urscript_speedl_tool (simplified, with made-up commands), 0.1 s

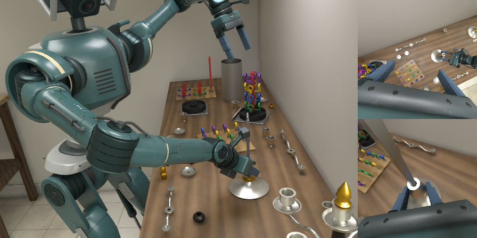R 154 571 849, 53 67 52, 69 1 -72, 42. L 172 264 1082, 34 91 -25, -60 0 -80, 110. Base. Camera 1439, -4 41 91, 100 10 0

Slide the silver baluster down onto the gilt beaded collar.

right: speedl(in_tool([-0.003, 0.000, 0.004, 0.00, 0.00, 0.00]), a=5)
right: rq_move(120)
left: speedl(in_tool([0.000, 0.000, 0.000, 0.00, 0.00, 0.00]), a=5)
left: rq_move(0)
set_base([0.000, 0.000, 0.00])
